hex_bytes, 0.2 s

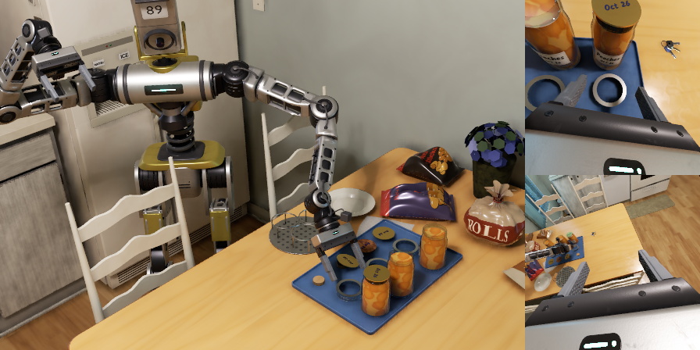R -510 556 1446, 52 57 -64, -78 0 -63, 88. L 173 1073 1322, 34 70 -62, -88 0 -48, 88. Base. Camera 1148, -3 50 87, 100 6 0

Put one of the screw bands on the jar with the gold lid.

8008008008008008003287B780682C80080080033E800800800
